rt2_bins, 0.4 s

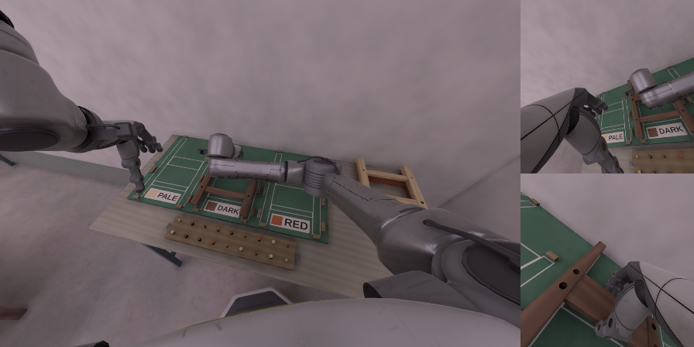R 693 16 43, -3 1 -100, 92 -39 -3, 54, tips 13 14 134, 25 84 135, 6 84 135, -11 85 131. L 447 193 340, 0 0 -100, -100 0 0, 104, tips 9 10 133, 25 -112 135, 6 -113 135, -11 -113 131. Base. Camera 133 -11 637, 63 -11 -77, -17 -98 0

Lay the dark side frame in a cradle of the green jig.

0 128 128 125 129 127 128 159 128 128 128 128 128 128 128 128 128 128 128 128 128 128 128 128 128 128 0 128 128 128 128 128 128 128 128 128 128 128 128 128 128 128
